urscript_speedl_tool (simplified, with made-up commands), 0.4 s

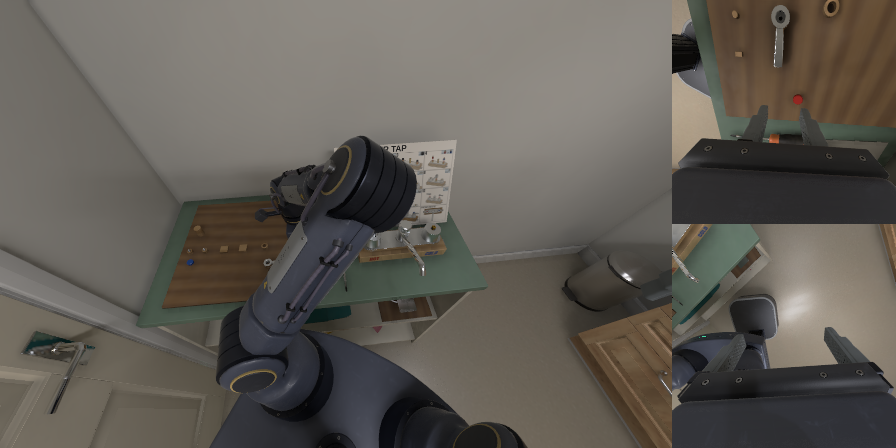R 470 297 99, 0 100 0, 90 0 -43, 110. L -108 610 413, 1 100 0, -9 0 100, 43. Base. Head 25 52. Camera 1584, 0 78 62, 100 0 0

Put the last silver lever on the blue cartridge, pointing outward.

right: speedl(in_tool([0.000, -0.001, 0.000, 0.00, 0.00, 0.00]), a=5)
right: rq_move(0)
left: speedl(in_tool([0.216, -0.025, 0.054, 0.00, 0.00, 0.00]), a=5)
left: rq_move(155)
set_base([0.000, 0.000, 0.000])
set_head([0.00, 0.00])
